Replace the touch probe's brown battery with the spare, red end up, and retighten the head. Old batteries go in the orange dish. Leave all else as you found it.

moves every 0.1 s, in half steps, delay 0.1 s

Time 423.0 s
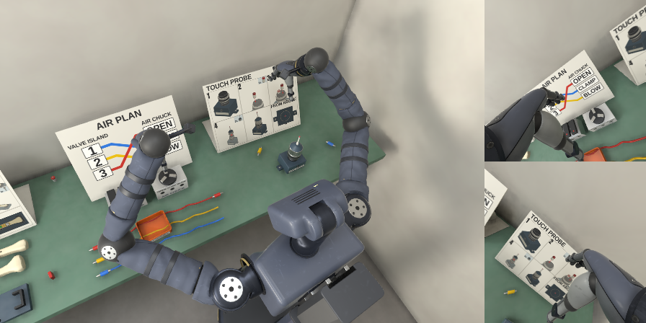C557 R548710464500600500446500584096t515488623i521606624m504606625r487607622l472604602e615721435 L445714390500600500553500415096t515512623i521394624m504394625r487393622l472396602e427722321

hold
B500500504
B500500513
B500500527
L497500498 B500500540
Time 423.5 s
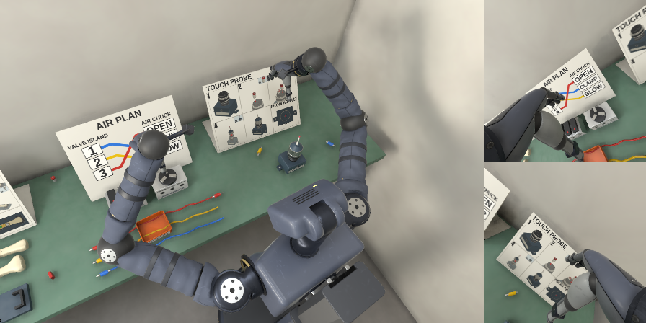C557 R544711464500600500444500583096t515488623i521606624m504606625r487607622l472604602e613721436 L444714387500600500556500417096t515512623i521394624m504394625r487393622l472396602e427722319

R494500498 B500500550
L496500495 B500500559
R497498498 B500500566
B500500571
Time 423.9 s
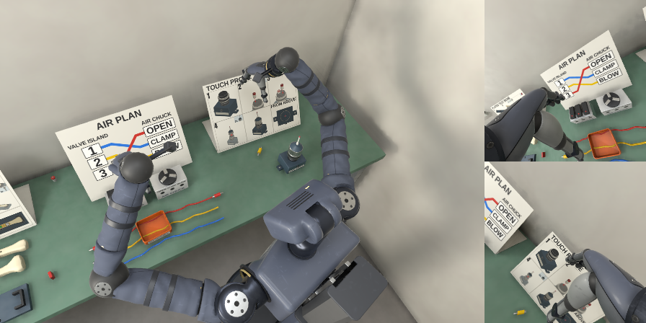C557 R518711459500600500431500573096t515488623i521606624m504606625r487607622l472604602e593721442 L432714366500600500569500427096t515512623i521394624m504394625r487393622l472396602e427722299

B500500573
B500500574
B500500571
B500500566
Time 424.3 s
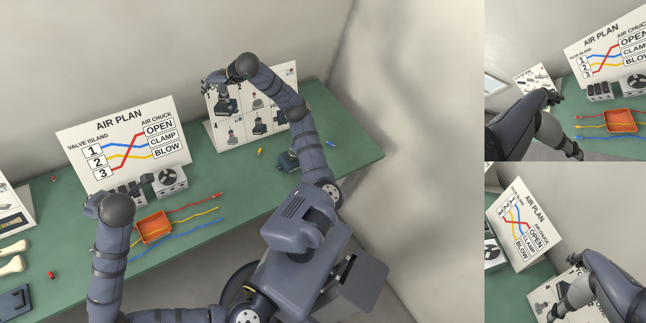C557 R486710445500600500417500555096t515488623i521606624m504606625r487607622l472604602e563720446 L423714335500600500583500444096t515512623i521394624m504394625r487393622l472396602e433722269

B500500559
B500500550
R503500502 B500500539
B500500527
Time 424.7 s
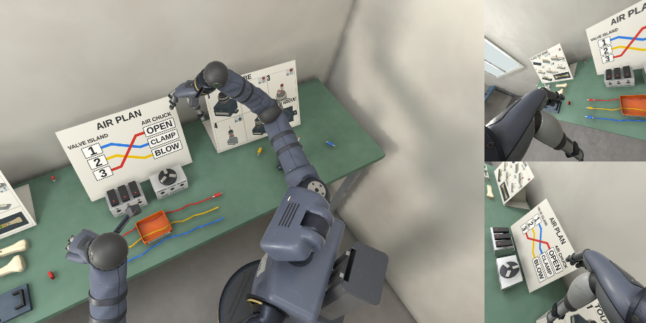C557 R464710430500600500408500540096t515488623i521606624m504606625r487607622l472604602e538720444 L421714311500600500591500460096t515512623i521394624m504394625r487393622l472396602e443722246

L502500504 B500500515
R505500504 L501500506 B504500504
B517500499
R498502503 B532500498
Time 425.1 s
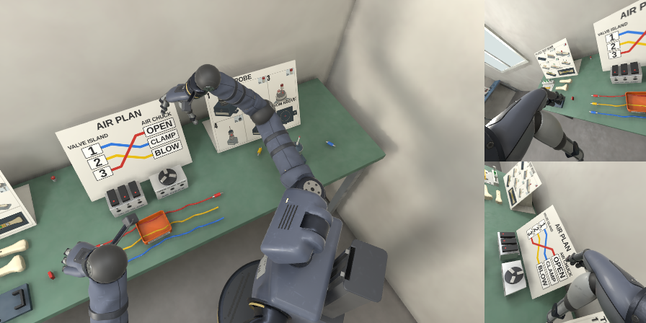C557 R459710427500600500407500537096t515488623i521606624m504606625r487607622l472604602e530721443 L421713306500600500593500463096t515512623i521394624m504394625r487393622l472396602e447722240

B542500499
B544500499
B538500499
B524500499
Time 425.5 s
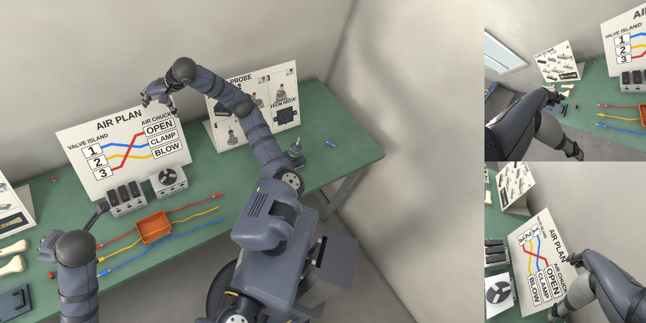C557 R441711434501600500407501537096t515488623i521606624m504606625r487607622l472604602e515721449 L402715314500600500593499463096t515512623i521394624m504394625r487393622l472396602e431722247

B508500498
B500500494
R511494496 B499500485
B499500475
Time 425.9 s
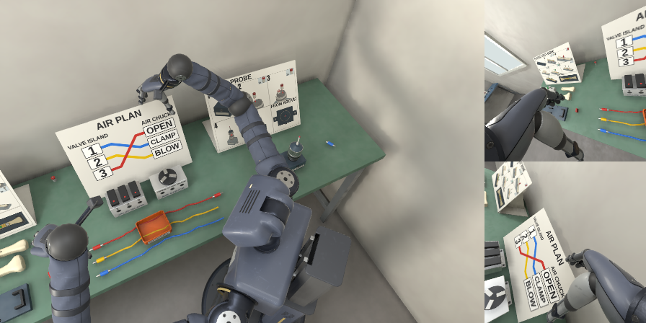C557 R441710436500600500408500538096t515488623i521606624m504606625r487607622l472604602e511721452 L400713317500600500592500462096t515512623i521394624m504394625r487393622l472396602e425722250

R495506506 L494504508 B500500466
B500500459
B500500451
R506498499 B500500444
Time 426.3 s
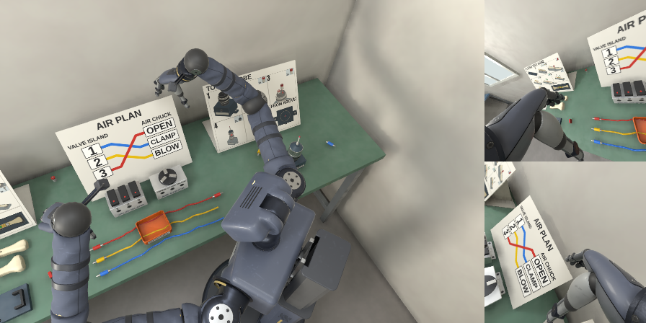C557 R454711448500600500412500548096t515488623i521606624m504606625r487607622l472604602e524721454 L400714333500600500587500452096t515512623i521394624m504394625r487393622l472396602e418722262

B500500438
B500500433
R500500503 L500500503 B500500429
B500500425
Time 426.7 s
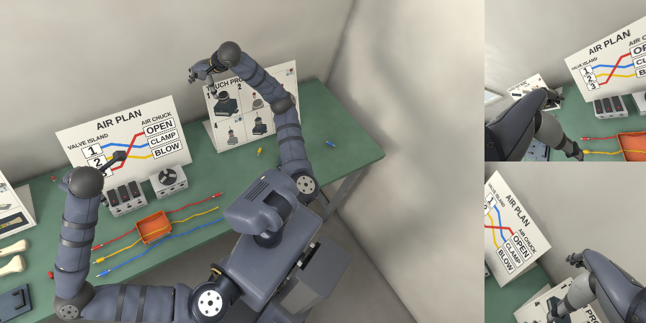C557 R485711464500600500425500567096t515488623i521606624m504606625r487607622l472604602e558721454 L407714364500600500574500433096t515512623i521394624m504394625r487393622l472396602e408722293

B500500422
B500500421
R501500498 B500500421
L500500500 B500500421
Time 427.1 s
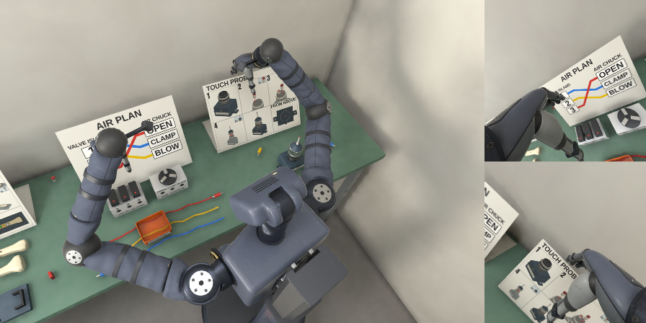C557 R517711472500600500441500581096t515488623i521606624m504606625r487607622l472604602e582721448 L420714392500600500558500419096t515512623i521394624m504394625r487393622l472396602e405721318

B500500422
B500500425
B500500429
B500500433
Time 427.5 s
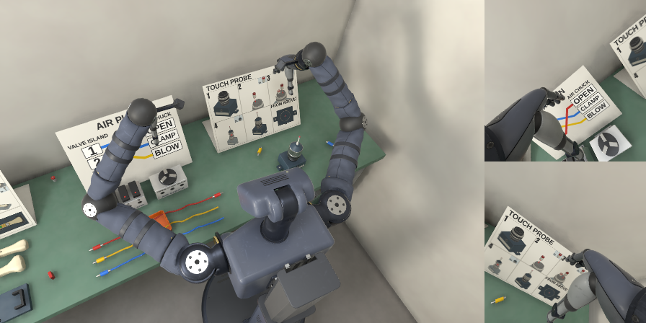C557 R554711473500600500462500593096t515488623i521606624m504606625r487607622l472604602e611721434 L440714418500600500538500407096t515512623i521394624m504394625r487393622l472396602e409721350

R498498499 B500500438
B500500445
B500500452
R497500500 L497500498 B500500459
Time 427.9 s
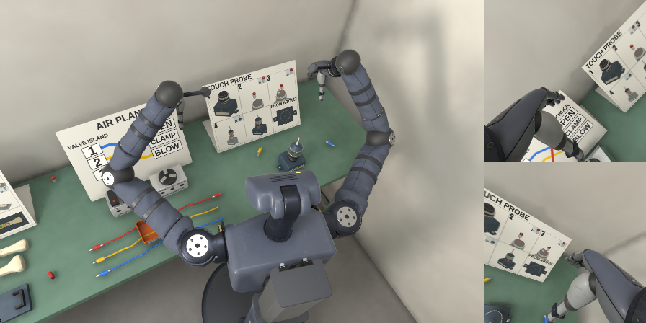C557 R584710467500600500481500598096t515488623i521606624m504606625r487607622l472604602e636721415 L462714436500600500518500402096t515512623i521394624m504394625r487393622l472396602e419721379

B500500467
B500500476
R496500499 L498500499 B500500485
L497500498
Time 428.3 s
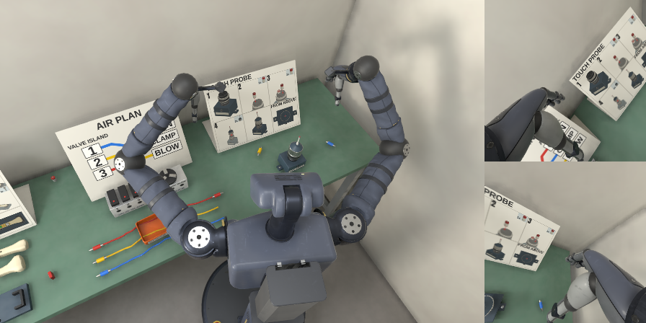C557 R595711463500600500489500599096t515488623i521606624m504606625r487607622l472604602e642721408 L471714441500600500511500401096t515512623i521394624m504394625r487393622l472396602e424722387

hold
hold
hold
hold
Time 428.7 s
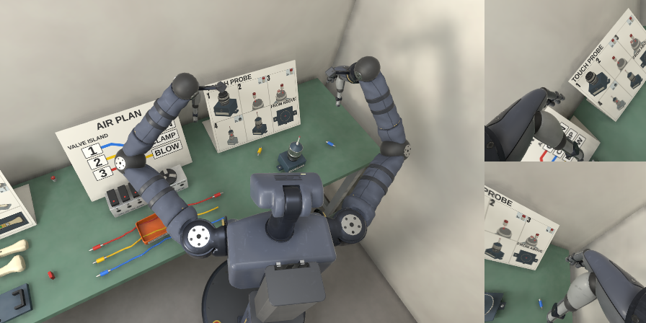C557 R595711463500600500489500599096t515488623i521606624m504606625r487607622l472604602e643721407 L471714441500600500510500401096t515512623i521394624m504394625r487393622l472396602e424722388

R498502496500508500500t500503501i500497501m500497500r500497500l500498501
R493506492500516500500t500511501i500489501m500488500r500488500l500491504e504492495
R487508490500524500500t500512501i500489501m500488500r500488500e507486490
R485510486500530500500t500512500i500489500m500488500r500489500e506480489
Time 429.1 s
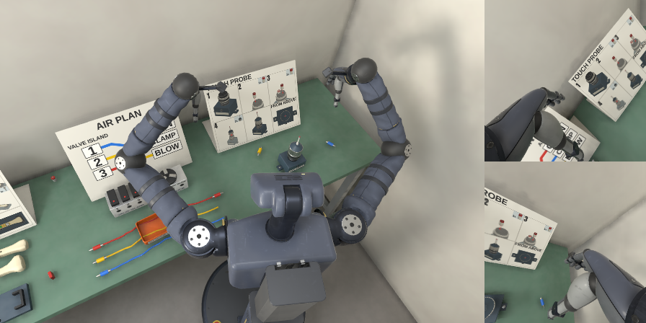C557 R594712462500600500498500600087t515495625i521597626m504598625r488598622l472598605e643720407 L471714441500600500510500401096t515512623i521394624m504394625r487393622l472396602e424722388

R486512485500534500500t500503500i500499500m500499500r500495500l501496502e500470490
R485512486500536500500t500515501i500492501m500495500r500495500l501495503e497466490
R484512485500536500500t500503500i500499500m500499500e496464489
R483514482500536500500t501514500i500494500m500496500e493462490
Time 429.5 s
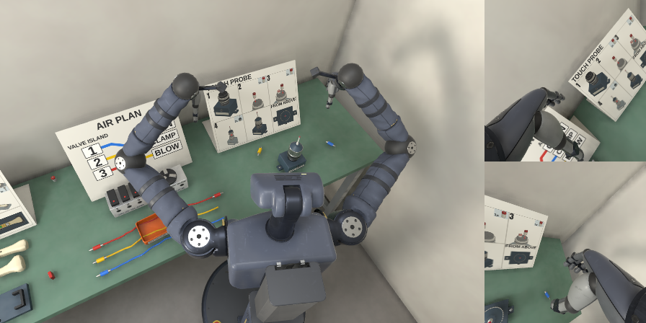C557 R591714459500600500524500597067t515508625i521589626m504591625r488590622l472593608e643714405 L471714441500600500510500401096t515512623i521394624m504394625r487393622l472396602e424722388

R482512484500536500500t500496499i500501499e489462492
R484512485500536500500t500503500i500499500m500497500e486456489
R485512484500536500500t499493500i500501500m500499500e484450485
R485512484500536500500t500495500e481450486
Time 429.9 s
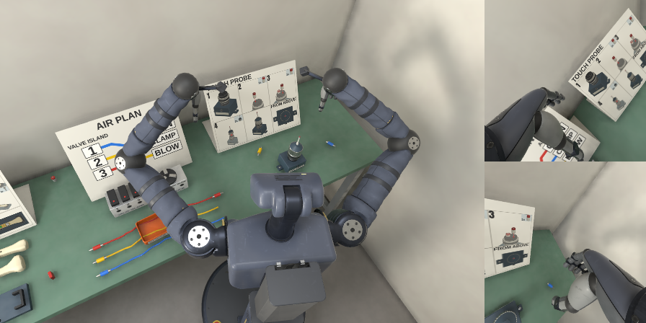C557 R587717455500600500550500586063t515510625i521588626m504588625r488589622l473589609e641705402 L471714441500600500510500401096t515512623i521394624m504394625r487393622l472396602e424722388

R484512485500536500500e475450486
R484512485500536500500e471450486
R484512485499536502500e467454488
R484512485499536502500e466456489
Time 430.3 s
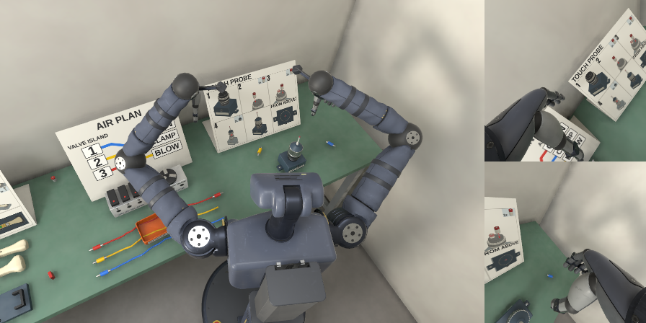C557 R584720452500600500573500569068t515505625i521588626m504588625r488589622l473589609e636694399 L471714441500600500510500401096t515512623i521394624m504394625r487393622l472396602e424722388

R484512485500536500500e462458491
R484514485500536500500e460462490
R484514485500536500500e458462489
R484512485500536500500e454462488
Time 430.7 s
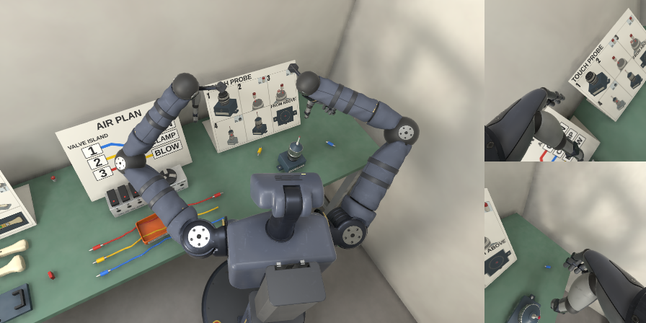C557 R580724448500600500589500546068t515505625i521588626m504588625r488589622l473589609e628685396 L471714441500600500510500401096t515512623i521394624m504394625r487393622l472396602e424722388

R485512484500536500500e454468491
R485512484500536500500e460482500
R484512485500536500500e462486504
R484514485498536499500e462486501
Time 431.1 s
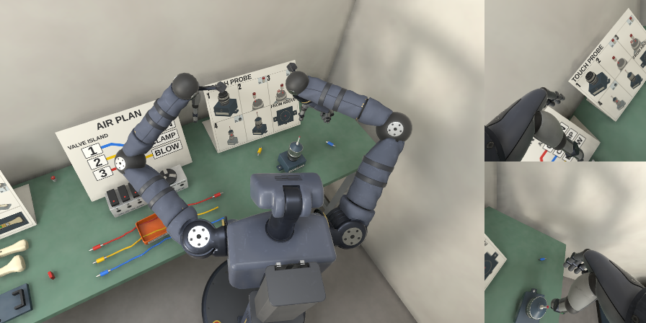C557 R577726445500600501598500519068t515505625i521588626m504588625r488589622l473589609e619678395 L471714441500600500510500401096t515512623i521394624m504394625r487393622l472396602e424722388

R484514485497536500500e461486498
R484514485499536502500e464488498
R485512486500536500500e467490500
R488514486500536500500e469494502
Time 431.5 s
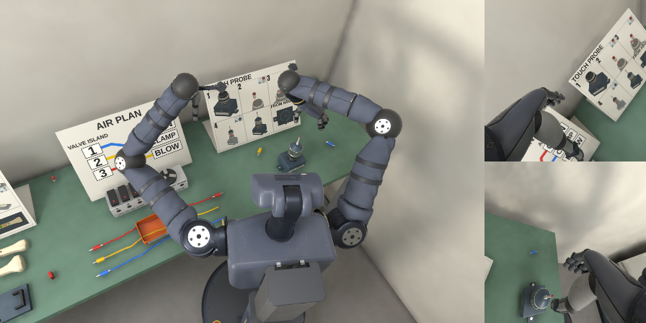C557 R573729442500600500600500490068t515505625i521588626m504588625r488589622l473589609e610675395 L471714441500600500510500401096t515512623i521394624m504394625r487393622l472396602e424722388

R490516487500536500500e473498502
R488518489500536500500e478502506
R488522489500536500500e482504511
R490530490500536500500e486508512
